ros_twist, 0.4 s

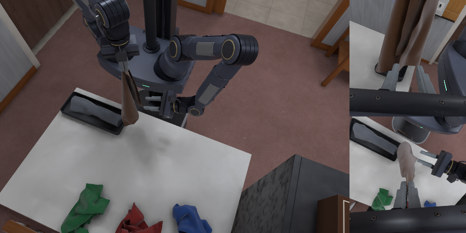R 341 75 1267, 0 0 -100, -53 85 0, 2. L 298 127 995, 14 -94 -31, -96 -21 21, 32. Base. Camera 799 403 1940, -45 -13 -88, -36 93 5

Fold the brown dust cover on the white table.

right_twist: {linear: {x: 0.000, y: 0.000, z: 0.000}, angular: {x: 0.00, y: 0.00, z: 0.00}}
right_gripper: {position: 0.000}
left_twist: {linear: {x: 0.000, y: 0.000, z: 0.000}, angular: {x: 0.00, y: 0.00, z: 0.00}}
left_gripper: {position: 0.032}
cmd_vel: {linear: {x: 0.000, y: 0.000}, angular: {z: 0.000}}
